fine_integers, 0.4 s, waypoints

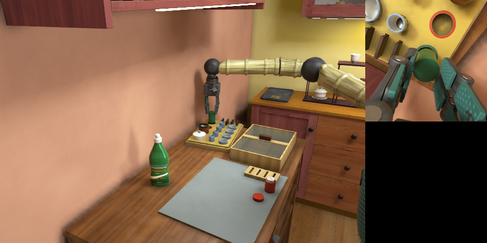R 928 -385 861, -1 1 -100, 94 35 -1, 35. Camera 224 939 1408, 52 -77 -38, -83 -55 -2
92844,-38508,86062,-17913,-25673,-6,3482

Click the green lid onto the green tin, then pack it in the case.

92904,-38465,84575,-17913,-25675,-2,2583
